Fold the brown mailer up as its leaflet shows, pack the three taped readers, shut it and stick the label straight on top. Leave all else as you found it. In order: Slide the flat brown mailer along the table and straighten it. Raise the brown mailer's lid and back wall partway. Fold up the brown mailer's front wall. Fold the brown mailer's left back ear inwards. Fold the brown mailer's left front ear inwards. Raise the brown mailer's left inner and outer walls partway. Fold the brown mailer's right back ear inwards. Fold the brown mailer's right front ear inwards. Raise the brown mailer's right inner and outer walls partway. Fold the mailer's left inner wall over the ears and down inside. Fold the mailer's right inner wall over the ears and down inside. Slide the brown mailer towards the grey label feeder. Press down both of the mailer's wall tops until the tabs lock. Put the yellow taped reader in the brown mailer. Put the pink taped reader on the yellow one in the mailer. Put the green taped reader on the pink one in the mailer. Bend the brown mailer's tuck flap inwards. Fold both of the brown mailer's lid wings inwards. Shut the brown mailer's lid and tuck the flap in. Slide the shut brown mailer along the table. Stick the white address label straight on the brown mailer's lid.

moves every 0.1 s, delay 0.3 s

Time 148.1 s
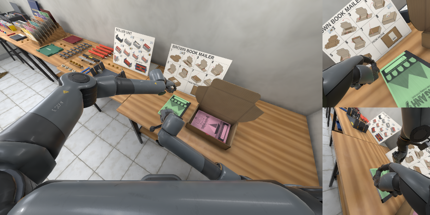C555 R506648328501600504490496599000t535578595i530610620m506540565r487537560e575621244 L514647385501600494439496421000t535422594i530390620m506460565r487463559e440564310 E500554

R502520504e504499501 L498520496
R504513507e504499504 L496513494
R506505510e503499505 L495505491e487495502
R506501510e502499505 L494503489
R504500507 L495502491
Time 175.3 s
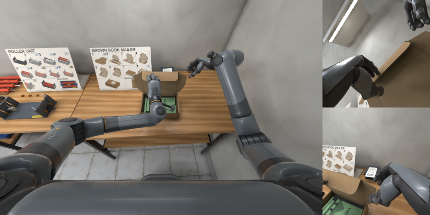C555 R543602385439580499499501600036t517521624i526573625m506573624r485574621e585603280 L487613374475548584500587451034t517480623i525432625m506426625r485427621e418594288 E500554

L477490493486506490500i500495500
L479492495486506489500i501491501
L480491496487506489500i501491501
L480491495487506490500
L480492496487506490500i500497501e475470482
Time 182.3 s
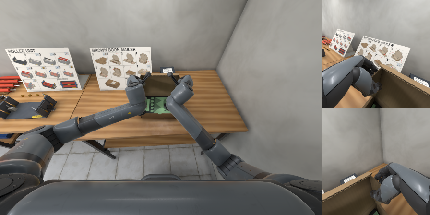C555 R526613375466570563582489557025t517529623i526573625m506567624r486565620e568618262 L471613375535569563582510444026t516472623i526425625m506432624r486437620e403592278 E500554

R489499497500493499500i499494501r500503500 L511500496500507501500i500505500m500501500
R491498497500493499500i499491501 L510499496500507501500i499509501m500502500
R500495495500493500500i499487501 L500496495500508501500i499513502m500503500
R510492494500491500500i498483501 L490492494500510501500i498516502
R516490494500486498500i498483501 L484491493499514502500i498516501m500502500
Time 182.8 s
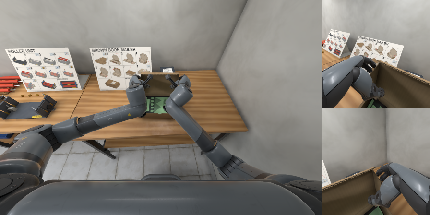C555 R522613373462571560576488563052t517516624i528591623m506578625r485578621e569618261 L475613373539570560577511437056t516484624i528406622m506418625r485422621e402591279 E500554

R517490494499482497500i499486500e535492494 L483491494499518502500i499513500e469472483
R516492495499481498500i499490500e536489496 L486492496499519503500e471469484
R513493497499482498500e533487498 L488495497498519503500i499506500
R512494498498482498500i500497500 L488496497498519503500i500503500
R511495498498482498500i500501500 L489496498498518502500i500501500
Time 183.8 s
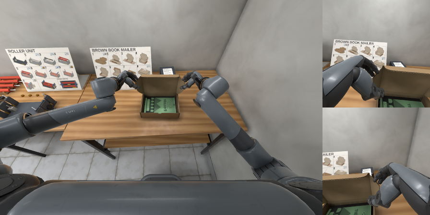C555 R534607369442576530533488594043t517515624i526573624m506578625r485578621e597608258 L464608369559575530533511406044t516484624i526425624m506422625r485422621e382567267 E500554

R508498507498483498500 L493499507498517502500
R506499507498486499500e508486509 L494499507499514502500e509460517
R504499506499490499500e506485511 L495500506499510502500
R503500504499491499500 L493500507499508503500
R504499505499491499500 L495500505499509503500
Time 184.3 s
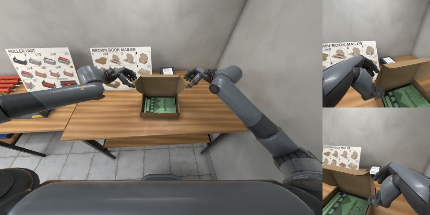C555 R538606370439579507499490600046t517515624i526578625m506578625r485578621e608595264 L460606370562578507500509400046t516484624i526422624m506422625r485422621e381549271 E500554

R505500508498488498500 L497499507498513502500
R506500510498484498500 L497500509498516502500
R505500512498483498500 L496500510498518502500
R505500512499483498500 L495500511498519502500
R505500512499482498500 L495500511498519502500
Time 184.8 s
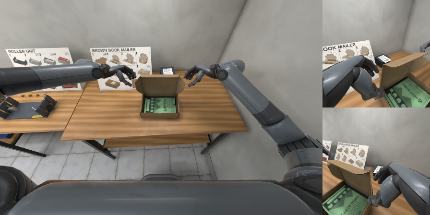C555 R540606373441580493479493598046t517515624i526578625m506578625r485578621e609589272 L457606374559580494481507402046t516484624i526422624m506422625r485422621e386541278 E500554

R504501512498482498500 L497501512498518503500
R502502516498483497500 L500503516498517503500
R497505519499484497500 L504506519499516502500
R491508519499490498500 L509510518499510501500
R487510517500496499500 L513510516499504501500
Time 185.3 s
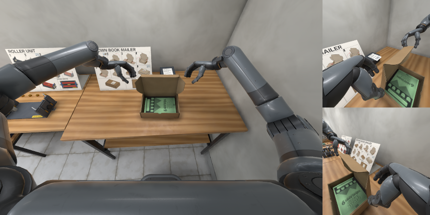C555 R543606379450582472448497585046t517515624i526578625m506578625r485578621e602582286 L454606379550582472448502414046t516484624i526422624m506422625r485422621e394552289 E500554

R489508512 L511508511
R492504507 L508504507
R496502503 L504502503
hold
hold
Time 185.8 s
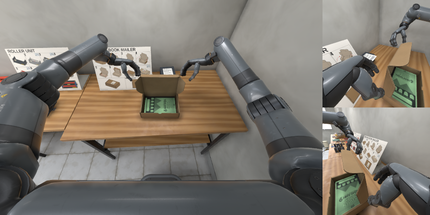C555 R539610387457582463434500575046t517515624i526578625m506578625r485578621e587576299 L459611387544582462435500424046t516484624i526422624m506422625r485422621e412557302 E500554

hold
R497500497501500500500 L503500497502500500500
R493500494502500500500 L506499494503500500500e488495495
R492499493502500500500 L505499493
R492498494502500500500 L506498494502499500500
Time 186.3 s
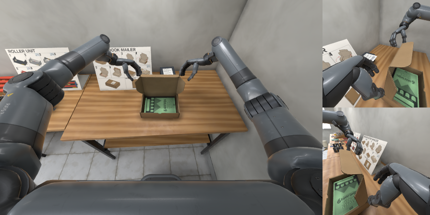C555 R538611389457583463435500576046t517515624i526578625m506578625r485578621e586575301 L460611389544582463435500424046t516484624i526422624m506422625r485422621e414558303 E500554

R486498495 L514499494
R480500493501500500500 L519499493501500500500
R483502486502500500500 L517500485502500500500
R489503478504500501500 L511503477504500500500t501500500
R487506477505500501500e517513481 L512506477505500499500
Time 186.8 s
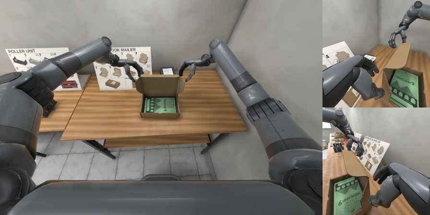C555 R533610386457584466435497576046t517515624i526578625m506578625r485578621e588579298 L464611386544583466436503423046t516484624i526422624m506422625r485422621e408556300 E500554

R483509480506500500500e511513484 L517509480507500499500
R484515481509500500500e510517480 L516514480509500500500
R489520479512500500500t502502500 L511519478511500500500t502498500
R493524476514500500500t502503500 L506524476514500499500e482502482
R497527475516500501500 L502528475517501499500r500501500e482504480
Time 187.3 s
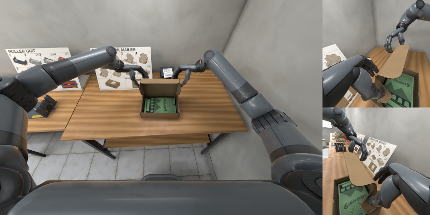C555 R524613377457586473435491575048t516514624i526578625m506578625r485578621e594586290 L473613377544586473436509424047t516486624i526422624m506422625r485422621e400555294 E500554

R500530476518500501500t502505500 L500530476518501499500t501493499i500503500m500502499r500505500
R500530479518500500500t502505499 L500530479518500499500t500488499i500506500m500503500
R500526485515500500500t502506499i500499499 L499526485515500500500t500484498i499509499m500504499
R501520491510500500500i500498499 L499521491510500500500t500491499i500506500m500501500
R501512497505500500500 L499513496505500500500t501498500i500504500
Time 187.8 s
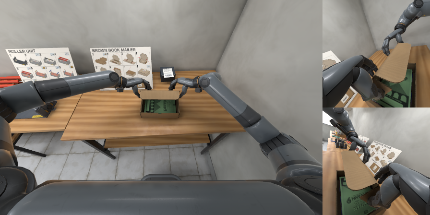C555 R522626365457590498435471570049t517513624i526579625m506578625r485578621e602597273 L475626365544590497435529430049t517487624i527421624m506422624r485423621e390557285 E500554

Rt501506500i500497500
R500501501500500499500 Li500503500m500499500
Ri500497500 Lt501500500i500502500
Rt500507500 Lt501500500m500499500
Lt501501500i500501500
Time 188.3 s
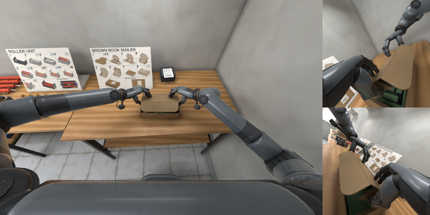C555 R522634361457589513435459564048t518514623i526579624m506578625r485578621e603601263 L475634360545589513436542435043t516482624i526422625m506424624r485427621e388561280 E500554

Ri500496500
hold
Lm500499500
Lt502499500i500501500
R503497501t501507499
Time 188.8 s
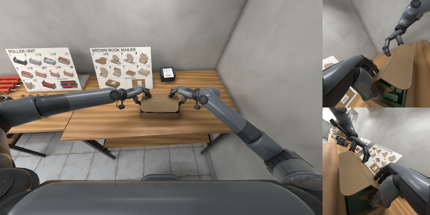C555 R522634360457589513435460564047t517515624i526579624m506578625r485578621e603601263 L475634360544589512436541435046t515485624i526421625m506423624r485427621e388561280 E500554

R509490499
R513480495499502499500i500497500 L500502501t502497500i500503500
R512471490497506497500t501504499i500501500 Lt501495500i500504500m500501500
R507468485494510494500 Lt501493499i500505499
R500472484493512493500t500496500i500503500 Lm500502500r500501500
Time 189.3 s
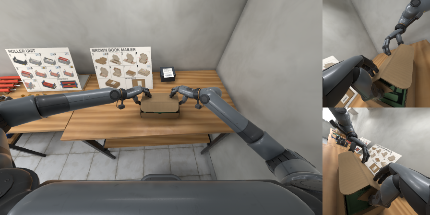C555 R524632360457590513435460564043t517517623i526576624m506578625r485578621e605600262 L475634360544589512436541435048t516486624i527421625m506422624r485427621e388561279 E500554

R493479487493513492500t499495501 Lt501495500i500504500m500501500
R487485491493514492500t499495501 Lt501498500i500503500
R481491495492514492500
R476497498492514492500 Lt501499500i500502500
R472502501493514492500 Lm500499500
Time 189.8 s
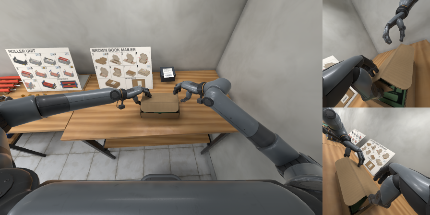C555 R526618353469595510444473578043t517518623i526578624m506578625r485578621e608598260 L475634360544589512436541435045t516484623i526421624m506423624r485427621e388561280 E500554

R470504502493514492500 Lt501499500
R469505502493514493500
R470506502493513493500
R475509500494511494500 Lt501497500i500503500m500501500
R485513496497507496500 Lt501496500i500504500
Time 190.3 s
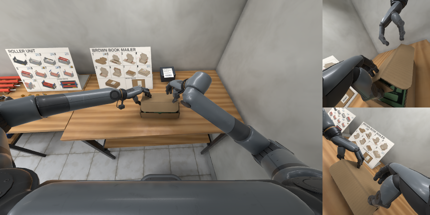C555 R514617352486599503465492593046t517516624i526578624m506578625r485578621e595602273 L475634360544589512436541435047t516485623i527421625m506423624r485428621e388561280 E500554

R494515493499503498500 L498497503t501495500
R499514492 L495488508t501496500
R500510494 L494481516501501502500t501497500i500503500
L496476524502504504500i500501500
L503480528503507507500t501499500i500498500m500498500r499494500
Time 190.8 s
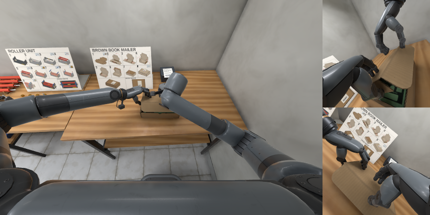C555 R503622350495600496481503598046t517516624i526578624m506578625r485578621e582604280 L475634361544589512436541435046t516485624i526421625m506423624r485428621e388561279 E500554

R501503500 L513491527505510510500e519500524
L519502524506512512500e525502528
L521505522506513512500
L520505521506512512500
L519506521506512512500
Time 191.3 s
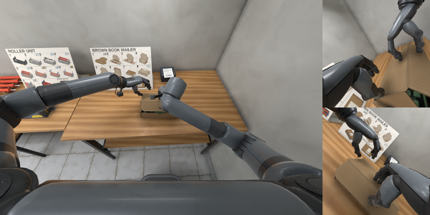C555 R503624349495600496481503598046t517516624i526578624m506578625r485578621e583605279 L475625372536592512426537444045t517484624i526423625m506422624r485424621e392561285 E500554

L520506522506512512500
L521506522506512512500
Rm500499500 L522508521505512512500
L524514520505512512500
L525522515505510509500
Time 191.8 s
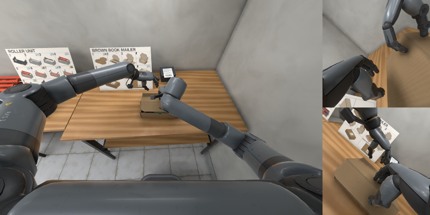C555 R503625349495600496481503598046t517516624i526578624m506578625r485578621e583605279 L485629384518597515408522467046t517484624i526422625m506422624r485422621e409564299 E500554

L525532506503506505500
L520534498502502502500
L514527493e512509499
L507517490e499504499
L503507489
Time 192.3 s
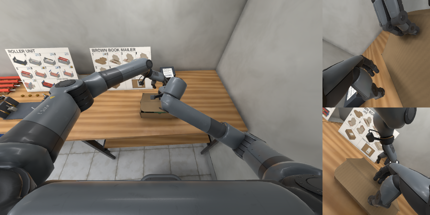C555 R503625349495600496481503598046t517516624i526578624m506578625r485578621e582605279 L498639393504598520401507487046t517484624i526422625m506422624r485422621e433569307 E500554

L500503491
Rm500499500
Lt501501500
hold
hold
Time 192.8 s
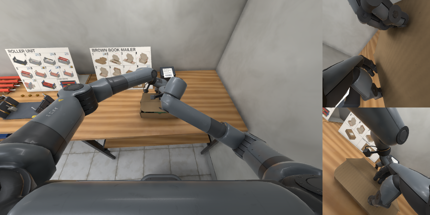C555 R503625349495600496481503598046t517516624i526578624m506578625r485578621e583605279 L502647389504597522401507487045t516484624i526422625m506422624r485422621e434571307 E500554

R500500499502500500500
R501501498505501501500 Lt502501500
R501503499510502502500
R501505501514501502500 Lt502502500
R500508504514501502500
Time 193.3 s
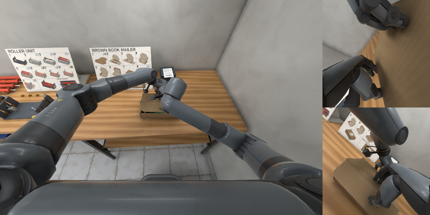C555 R503625349494600498481501598046t517516624i526578624m506578625r485578621e583605278 L502647389504598522401507487045t516484624i526422625m506422624r485422621e433571306 E500554

R500510507511501502500m500501500
R500511510506500501500 L500501498i500501500
R500512512
R500511512t500504500 Lt503501500
R501511510
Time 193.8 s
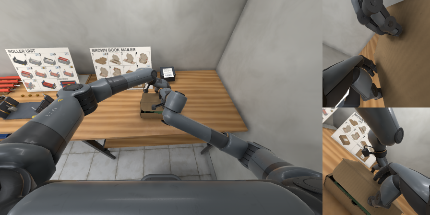C555 R503628352491598519484480597048t516513624i526578624m506578625r485578621e586608272 L502647389504597522401507487046t516484623i526422625m506422624r485422621e433571307 E500554

R501513504505501501500t500508500e503502494
R501515499511501502500t500509500
R501515497512501502500t500507500i500499500m500499500r500498500
R500512497510501502500t501515498i499493499m500496499r501494500
R500508499t502525496i499487498m500492498 Li500500501
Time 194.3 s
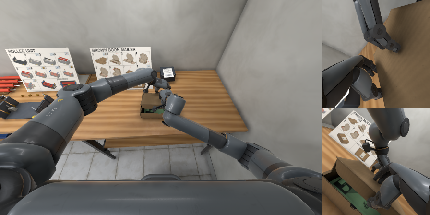C555 R503634355490597524484475595052t517510624i526578624m506579624r485578621e586609271 L502647389504597522401507487046t516484623i526422625m506422624r485422621e433571307 E500554

R500504501502500500500t502528495i499486498m500491498
Rt502522496m500489498r500496499 Lt503502501
R500503500t502510499i499491499m500493500 Li500500499
Rt502503500i499493499m500495500r500498500
Ri500495499m500496500r500500501 L500500499
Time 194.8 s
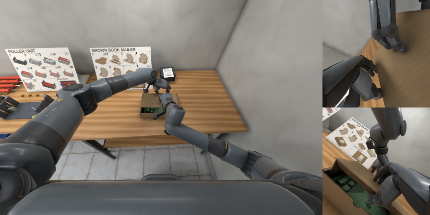C555 R503637354488592536486462591037t516522622i526575624m506577624r485573621e587611264 L502647389504598522401507487046t517485623i526422626m506422624r485422621e433571307 E500554

R499502495494500499500t500503500i500499500m500499500r500501500 L499494502t503500500
R499499489490499499500t500503499i500501500m500501500 L496485506
R498498487487499498500t499502499i500501500m500500499r500501499 L486475507500500500500
R499499487485499497500t500502499i500501500m500500499r500501500 L475470503t498499499
R499502490486499498500t500501499i500501500r500502500 L468471497
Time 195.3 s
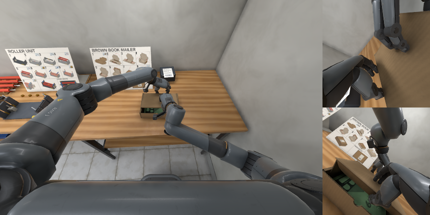C555 R503637353489594533485465593042t516519623i526576625m506579625r485573621e587611264 L502645389504598521401507488047t519486624i526422624m506422624r485422621e433571307 E500554

R499503493488499498500t500499500i500502500m500501500r500503500 L468475494499499500500e467483493
R499502496t500498500m500501500 L479485495t499500500
R500501499497500500500 L493494498
hold
Rm500498500
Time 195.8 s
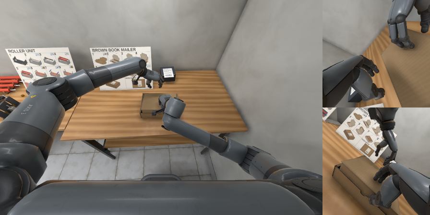C555 R503637347492599512483487598046t516518622i526579625m506582624r485576621e587610268 L488631389503598521401506487046t517485623i526422624m506422624r485422621e421564305 E500554

hold
hold
R501504499499500499500 L488493489497496501500
R501508499497500499500m500498500 L476486478494492502500
R500510499496500499500 L471484472493490502500
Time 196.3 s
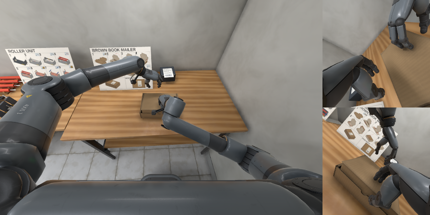C555 R503637347492599510483488598047t516517622i527580625m506583624r485576621e586610269 L487631389504598521401506487046t517485623i526422624m506422624r485422621e419563304 E500554

R500509499496500500500 L472486470492490501500
R500508500497500500500m500497500 L474487470492489502500e470480480
R501507500498500500500 L475488471492489502500e473477480
R501505500e501499503 L479490475493491501500
R501503500499500500500 L483492480494493501500
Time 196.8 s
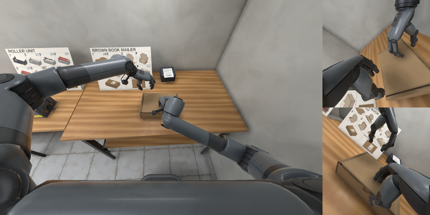C555 R503641346493600505482494598047t516517622i527580625m506582624r485576621e586610269 L475624376499599510404502471046t517485623i526422624m506422624r485422621e404555298 E500554

R500501500 L488494487495495501500
L492497492497497501500
Rm500499500 L496498497
L499499499
hold
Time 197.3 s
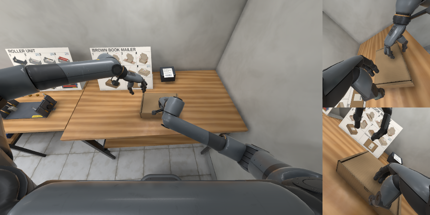C555 R503642346493600504482495598047t516517622i527580625m506581624r485576621e586610270 L465619364496600499410496457046t517485623i526422624m506422624r485422621e394546289 E500554

hold
R500503500m500500501
R500505500
R500506500m500501501
R501507499
R501507499
hold
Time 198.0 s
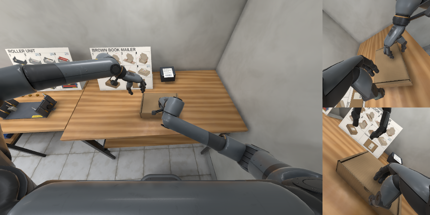C555 R503643347493600505482494598046t516517622i527580625m506580624r485576621e585610270 L464619363495600499410495457046t517485623i526422624m506422624r485422621e393545288 E500554

R500507500m500502501
Rm500502502
R501505500t500498500i500502500m500503502r500502500
R504496500t500491501i501508500m500510502r499511500
R510486502499501500500t500490501m500512502
R522479508501505500500
R533479512504509501500t501496500m500500499
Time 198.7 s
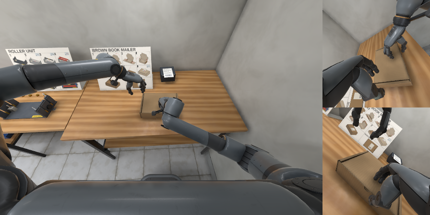C555 R503643347493600505482493598047t516517622i527580625m506581623r485577621e585610270 L464619363495600499410495457046t517485623i526422624m506422624r485422621e393545288 E500554

R540485515506511502500t501498500m500496499
R543492517506512502500e518494488
R543496519506513501500
R542501518506512501500
R537515513505509501500
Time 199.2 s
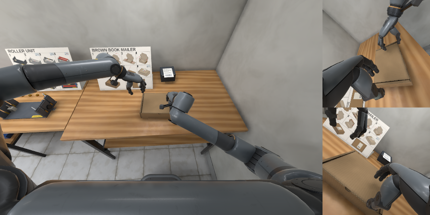C555 R517634351493599510494489599065t517507623i527588625m506590624r484587621e592608266 L464619363495600499410495457046t517485623i526422624m506422624r485422621e393545288 E500554

R529528508503506500500
R514535503
R500534501501501500500
R490523500e492506499
R484510500
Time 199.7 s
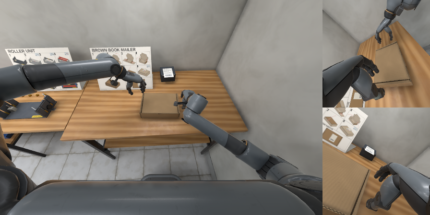C555 R537640360493598520512481597065t517506623i527588625m506588624r484587621e598607258 L464619363495600499410495457046t517485623i526422624m506422624r485422621e393545288 E500554

R479502504500498500500
R475501507500496500500
R471500509500495500500
R468500510500494500500
R468499511500494500500
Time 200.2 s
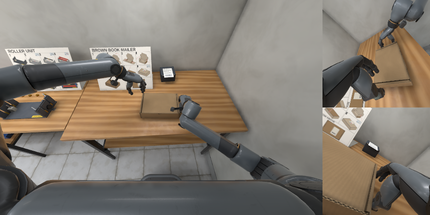C555 R532650361493598521512480597065t516506623i527588625m506588624r484587621e593610259 L464619363495600499410495457046t517485623i526422624m506422624r485422621e393545288 E500554

R469499510500494500500e484498519
R470500510500494500500i500499500e485497518
R470500510500494500500e483498517
R470500510500494500500e482498516
R470500510500494500500t501499500e482497516
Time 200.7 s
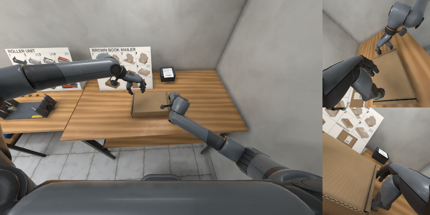C555 R516650366491598520502480598065t517506623i527588625m506588624r484587621e584611268 L464619363495600499410495457046t517485623i526422624m506422624r485422621e393545288 E500554

R470500510500495500500t501499500e481496516
R470500510500495501500t501499501
R475500508500495500500t501500501
R481499506500496500500i500501501
R486499505
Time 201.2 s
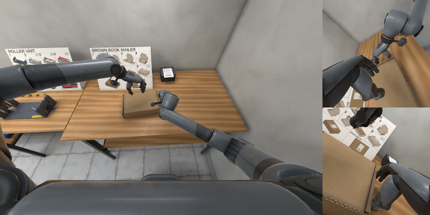C555 R500650371489598519492480598065t517506623i527587625m506588624r484587621e574609277 L464619363495600499410495457046t517485623i526422624m506422624r485422621e393545288 E500554

R491500503501499500500t500503500i500498500m500499500
R496500501501499500500t501510500i500494500m500497500
Rt501520499i499488499m500494500
Rt501524497i499487499m500493499
R499500500t501513498i500494499m500497499
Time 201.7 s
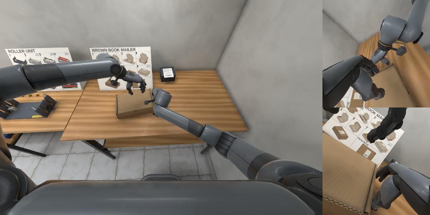C555 R490650374488598518486480597065t517505624i527587625m506588624r484587621e567608281 L464619363495600499410495457046t517485623i526422624m506422624r485422621e393545288 E500554

Rt499490500i500504500m500499500r501494500
Rt499479501i501513500m500506501r500500501
Rt499481501i501515500m500506501r500501500
Ri501513499
Ri501509499
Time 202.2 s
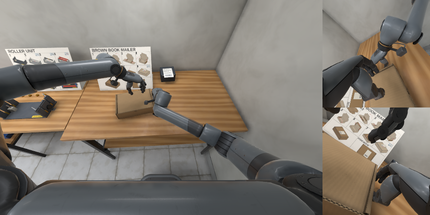C555 R490650375488597519486480597037t518525622i526576624m506581623r484586621e567608281 L464619363495600499410495457046t517485623i526422624m506422624r485422621e393545288 E500554

Rt500498500
R504496500501500500500t500507500i499494501m500495500r500495500 Lt500495500i500505500m500504500r500505500
R512491502503502499500t500513500i499485501m500489500r501489500 Lt500490500i499510500m500510500r501511500
R524487503505504498500m500488500r501488500 Lt500488500i499511500m500511500r501512500
R536484503507505498500t500510500i499488500m500488500r501488500 Lt500489500i499511500m500511500r501511500
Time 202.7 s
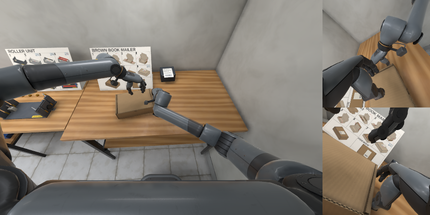C555 R490650375488597519486480597067t516507623i528593624m506587624r484587621e567608281 L464619363495600499410495457046t517485623i526422624m506422624r485422621e393545287 E500554

R543485502508505498500t500503500i499490500m500495500r500495500e530500487 Lt500499500i500501500m500501500r500504500
R545487501508505498500t500502500i500495500m500495500r500495500e531499485 Lt501487496i499508498m500504499r500503500
R546489500508506498500t500502500i500495500e528500482 Lt500499500i500503500m500503500
R546490500509506498500t501500500i500499500m500499500e526500480 Lt500498500
R545490500509506498500t501512498i499491498m500497499e525499480 Lt500501500m500500501
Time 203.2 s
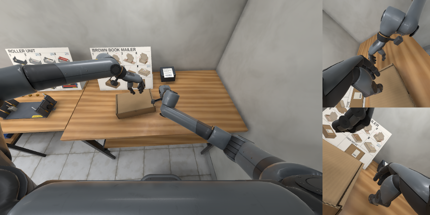C555 R505643376492595530492470595037t516520624i526575625m506572625r485572621e577608277 L464619363495600499410495457021t517472624i525435625m506434624r486436621e393545288 E500554

R545490500509506498500t500501500i500499500m500499500e523498480 Lt502483495i499509497m500505499
R546490501508506498500t500507499i500496499m500497500e521497480 Lt500501501i500501500m500500501
R546490501508506498500t500496501i500503501m500501501e520496480 Lt500493499i500506499m500503499
R545490501509506498500m500501500e518496480 Lt499509503i500495502m500499501
R546490501509506498500e517496480 Lm500499500
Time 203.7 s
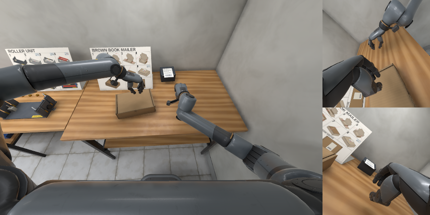C555 R530637377499589545500455589024t517527623i525567624m506569624r485570621e592608267 L464619363495600499410495457011t518466622i525439624m506437624r486437621e393545288 E500554

R542491500508505498500e515496482
R534493500507504499500e511497486 Li500498500
R526494501505504499500
R518496501503503499500
R510498500
